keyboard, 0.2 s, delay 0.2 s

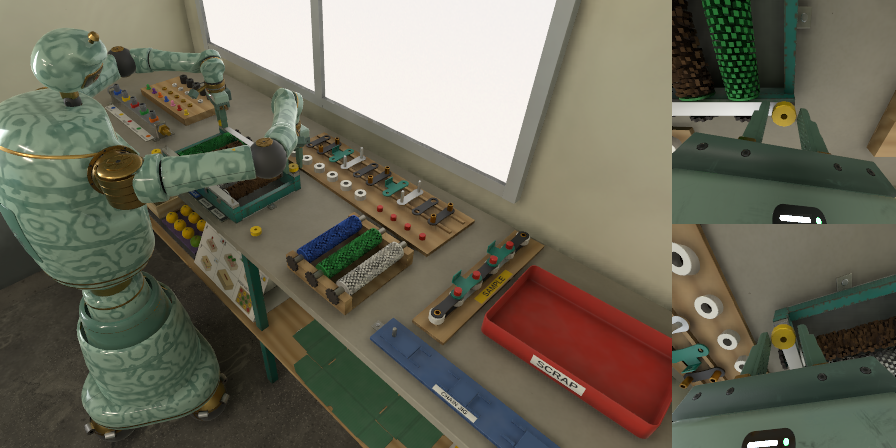R -147 808 1202, 0 100 0, -78 0 -63, 39. L -419 808 1494, 0 100 0, -50 0 87, 39. Base. Camera 888, -1 66 75, 100 2 0

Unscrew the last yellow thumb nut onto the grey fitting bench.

R> e26 L> w1 e26
